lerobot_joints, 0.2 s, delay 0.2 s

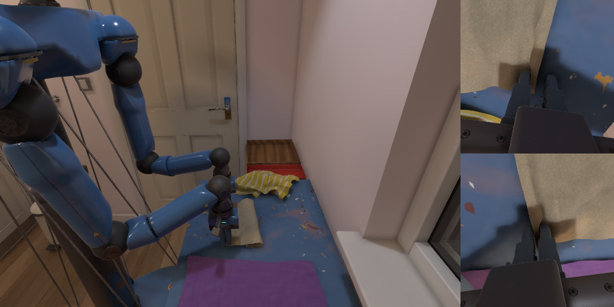R joints -29 3 103 -1 -105 -66, 417 -36 844, 4 0 -100, 100 7 4, 9. L joints -13 -5 112 -1 -105 -73, 401 146 843, 4 0 -100, -100 -7 -4, 20. Torso joints 708. Base. Camera 494 -612 1504, -7 87 -48, 100 6 -5
{"right_j1.pos": -28.5, "right_j2.pos": 3.5, "right_j3.pos": 103.0, "right_j4.pos": -0.9, "right_j5.pos": -104.5, "right_j6.pos": -65.7, "right_grip.pos": 10, "left_j1.pos": -12.6, "left_j2.pos": -4.9, "left_j3.pos": 112.0, "left_j4.pos": -0.6, "left_j5.pos": -105.2, "left_j6.pos": -73.4, "left_grip.pos": 22, "t1.pos": 708.4, "forward.pos": 0.0, "left.pos": 0.0, "turn_left.pos": 0.0}

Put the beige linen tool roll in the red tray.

{"right_j1.pos": -27.9, "right_j2.pos": 3.4, "right_j3.pos": 108.5, "right_j4.pos": -1.3, "right_j5.pos": -109.1, "right_j6.pos": -66.1, "right_grip.pos": 26, "left_j1.pos": -13.1, "left_j2.pos": -2.5, "left_j3.pos": 114.8, "left_j4.pos": -0.6, "left_j5.pos": -110.3, "left_j6.pos": -72.9, "left_grip.pos": 35, "t1.pos": 708.4, "forward.pos": 0.1, "left.pos": 0.0, "turn_left.pos": 0.0}
